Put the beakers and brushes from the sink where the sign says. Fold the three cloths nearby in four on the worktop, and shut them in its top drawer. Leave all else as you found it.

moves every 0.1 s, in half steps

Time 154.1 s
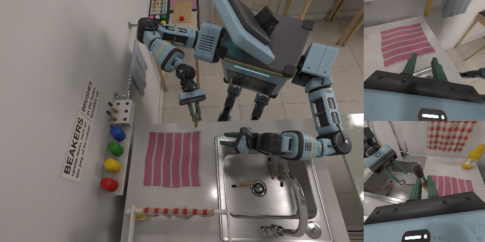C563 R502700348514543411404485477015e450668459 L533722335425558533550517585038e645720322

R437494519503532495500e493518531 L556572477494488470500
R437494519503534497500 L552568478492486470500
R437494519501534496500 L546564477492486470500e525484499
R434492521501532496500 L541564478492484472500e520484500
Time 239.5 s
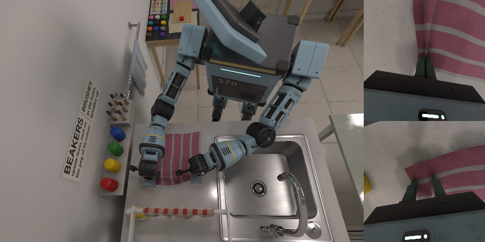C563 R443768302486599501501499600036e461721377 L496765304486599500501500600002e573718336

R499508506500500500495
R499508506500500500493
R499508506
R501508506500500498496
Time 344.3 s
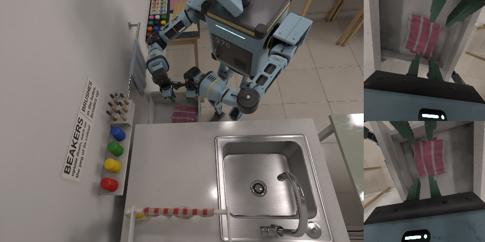C563 R470762419520597491495492400026e448722499 L492760414482598492504508600026e563705372

R483420482484510509500 L499416459480508506500e504436482
R484418480484510509504 L500416459480508506504
R486418481482510508500 L499414459479510504500
R484418480482510508500 L499416459479510504500
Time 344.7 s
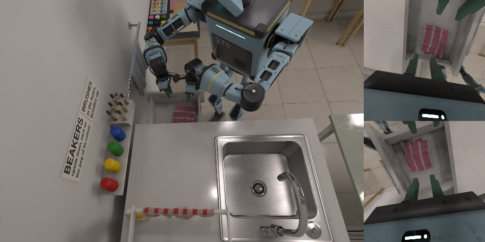C563 R467744414513597477488479403030e445716499 L492741405478595479510524597030e564692369

R480418477482510508500 L493416456478510506500
R477420475482510508504 L490418453478510506505
R469424471479510510500 L484420452478510506500
R464428468479510510503 L480420449476510507500e507444497
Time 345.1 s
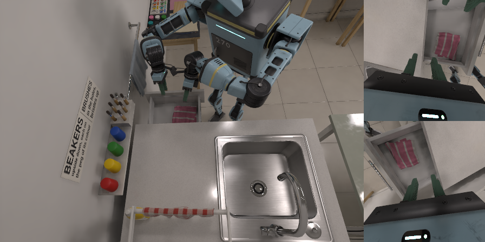C563 R461727409504593463483464408037e443709498 L489723395471590466516539591035e566681367

R460430465479510510500e491466492 L478420448476510507500e508444500
R458428465479512512500 L478420448476510507505e510450502
R458424465479512512500 L478418448476510507500e512452502
R460430465479512510504 L480424449476510505500
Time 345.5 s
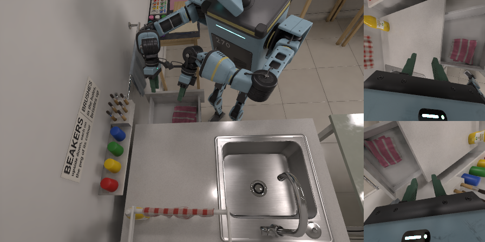C563 R452712401493586449479449416041e442702496 L485706384464581453520556580040e568670367

R458430465479512510500 L478422448476510505500
R458426465477510512500 L478418450476510507505
R458426467477510512500 L478418450476510507500
R458426467479512510504 L480424451476510507500
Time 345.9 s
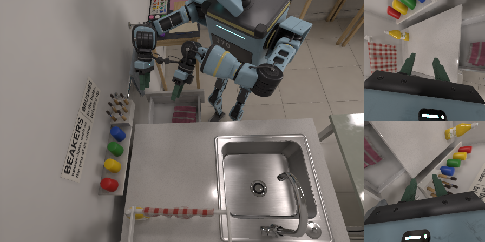C563 R443696393483576437477435428045e442697492 L480689373457570443523570567045e571662368

R460426467479512510500 L484438460480510506500
R462428467479512510500 L488454471487506505500e510478502
R467442473482510508500 L493476486493502503500
R476458480488506508500
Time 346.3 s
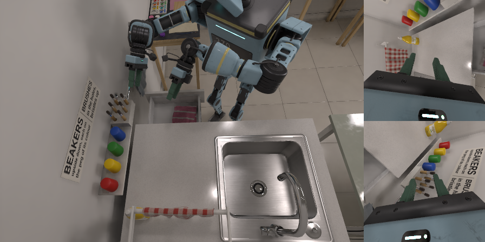C563 R436683387474567430476426438045e443691488 L478680368453563439524576560045e573657368

R486476491493504505500 L500500500
hold
hold
hold
B501501501
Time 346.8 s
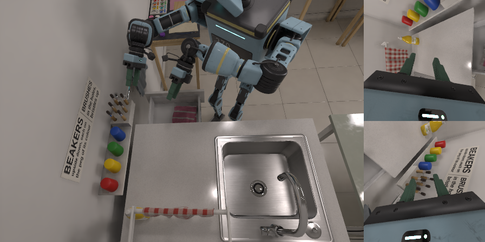C563 R434680386471564429476423441045e443690488 L478680368453563439524576560045e573657368

B506504507
B516510518
B528517530
L499506487 B538524541
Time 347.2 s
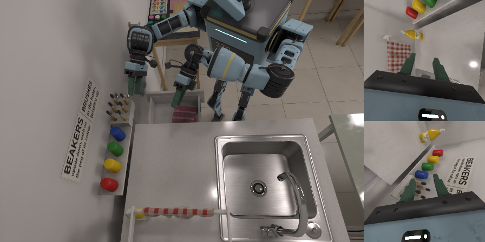C563 R438680374475564427479423440045e442690474 L483680358456563436521577561045e577657361

B546530550
B550533555
B551535557
B550534556
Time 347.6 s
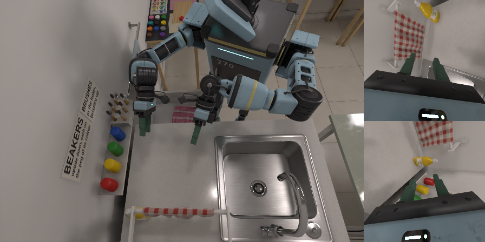C563 R457681321488564424490423437045e442690428 L504680314468563429509576564045e594657339

B546531552
B540527546
B532521536
B522513524
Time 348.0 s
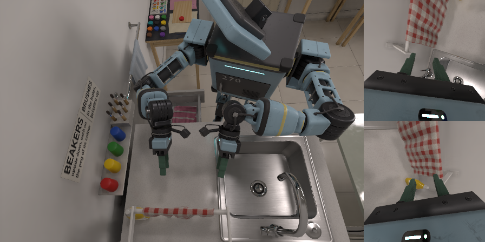C563 R474681290497564424498423436045e448690390 L522681288477564426502576565045e611657322

B510506511
hold
hold
hold
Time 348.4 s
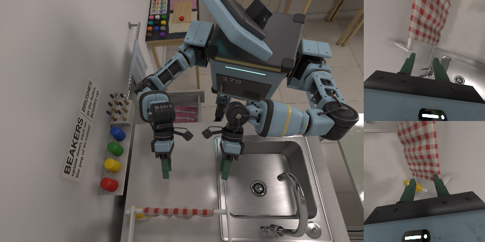C563 R477680287499564423499423436045e449690385 L525680286478563426500576565045e613657320

hold
hold
hold
hold
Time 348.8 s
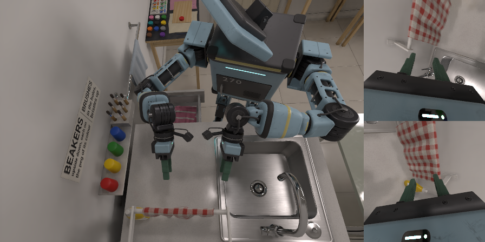C563 R477681286499564423499423436045e449690385 L525681286478563426500576565045e613657320

hold
hold
R491500492 L494500491500500500503
R483498486500500500503 L485496483500500500497
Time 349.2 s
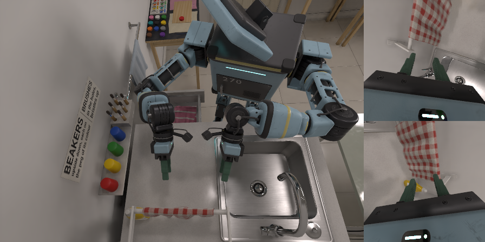C563 R476680285499564423499423436045e449690384 L524680285478563426500576565045e613657320

R472496478 L477494475
R465494470500500500497 L472494468500500500496
R462494467 L469494463500500500506
R462494467500500500492 L469492463
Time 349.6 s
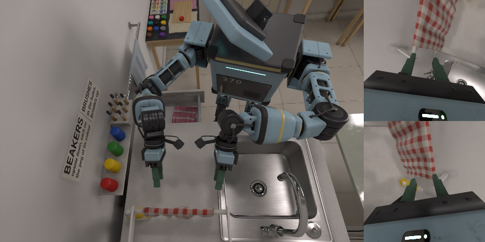C563 R470680280499564423499423436042e451688383 L519679278479564426500576565043e607658321

R462496469 L469492463
R463494470 L471492463
R469496475 L476492470
R477496483 L484494480498502500500
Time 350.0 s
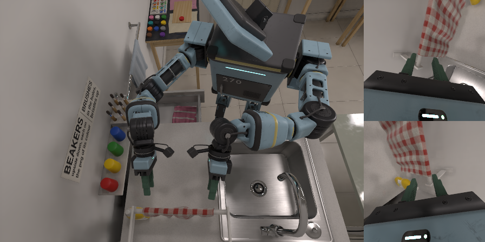C563 R462679273499565424499424435040e454685380 L513677271478564426500576565041e599659323

R490496492 L492498490
L498500498498500500503
hold
L500498500500500500496
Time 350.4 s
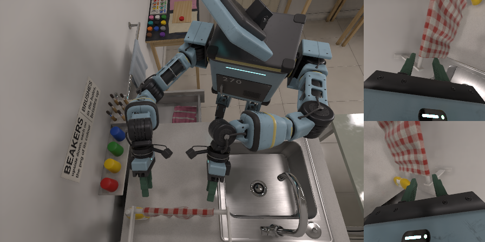C563 R461679272499564424499423436040e454684380 L512677270478563425501577564044e598659324

hold
L500500500
hold
hold
R500506492 L499504494
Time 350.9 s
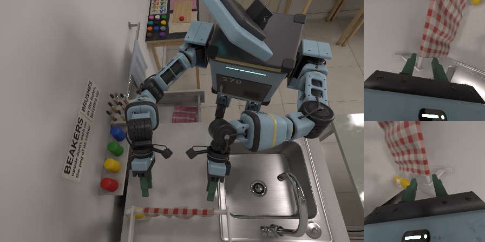C563 R461679272499564423499423436040e454684380 L512677269478563426501576564040e598659324

R499512484 L497510487
R500520471 L494516478
R497524465 L493520474
R498524461 L491522474500500502500
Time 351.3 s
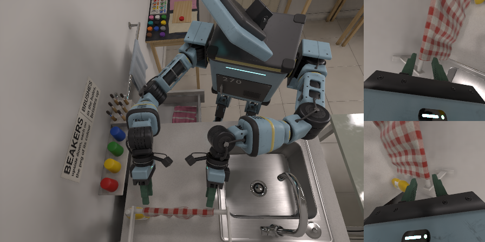C563 R461683266499565424499424435040e458684377 L511680265478563426501576565040e596661323

R498524463 L491520474
R500520471 L494520472
R500514480 L496520472
R500506490 L494516478
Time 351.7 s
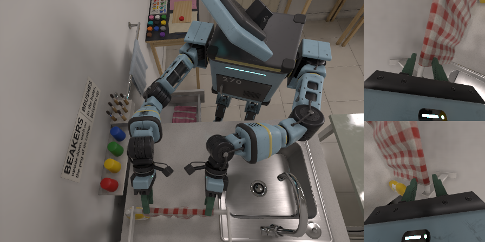C563 R461687261499565424499424435040e463683373 L509684259478563425501576564040e594665324

L495512485
hold
L500502498
hold
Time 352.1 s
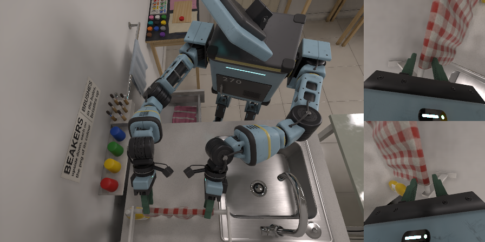C563 R461687260499565424499424435040e463683373 L509686257478563425500577564040e592666324

hold
hold
R498500500
hold
hold
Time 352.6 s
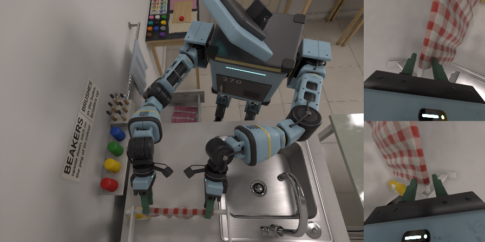C563 R461687260499565424499424435040e463683373 L509686257478563425500577564040e593666324

hold
hold
hold
R500502498500500500497 L500500500500498500497
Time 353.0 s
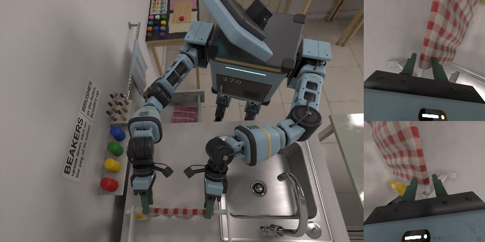C563 R461687260499565424499424435040e463683373 L509686257478563425500577564040e593666324

Le497492503
R500502498500500500497 L500500500500500500497
hold
R500502498500500500497 L500502500500500500497
